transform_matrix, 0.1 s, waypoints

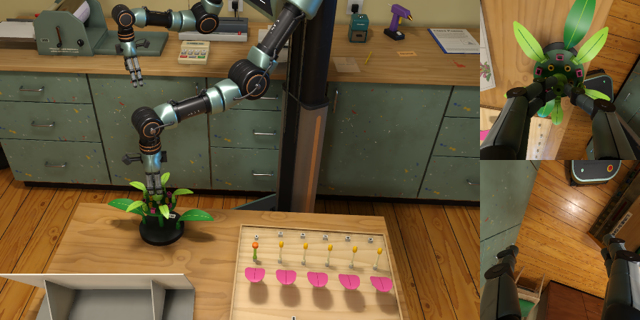R 481 -330 243, 0 0 -100, 0 100 0, 126, tips 0 -75 146, 12 74 147, -12 74 147. L 588 272 180, 0 -1 -100, -34 -94 1, 7, tips 0 13 145, 12 -12 147, -12 -11 147. Base. Camera 822 1311 1111, -35 -70 -62, -90 44 0
right matrix: -1.000 0.000 -0.002 0.481 0.000 1.000 0.001 -0.330 0.002 0.001 -1.000 0.243; gripper: 0.126; thumb: 0.000 -0.075 0.146; index: 0.012 0.074 0.147; middle: -0.012 0.074 0.147
left matrix: 0.939 -0.344 0.001 0.588 -0.344 -0.939 -0.008 0.272 0.004 0.007 -1.000 0.180; gripper: 0.007; thumb: 0.000 0.013 0.145; index: 0.012 -0.012 0.147; middle: -0.012 -0.011 0.147
base: 0.000 0.000 0.000

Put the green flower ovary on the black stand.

right matrix: -1.000 0.000 -0.001 0.481 0.000 1.000 0.001 -0.330 0.001 0.001 -1.000 0.243
left matrix: 0.941 -0.338 0.008 0.588 -0.338 -0.941 -0.016 0.272 0.013 0.012 -1.000 0.179; gripper: 0.000; thumb: 0.000 0.007 0.143; index: 0.012 -0.007 0.146; middle: -0.012 -0.008 0.146
base: 0.000 0.001 0.000
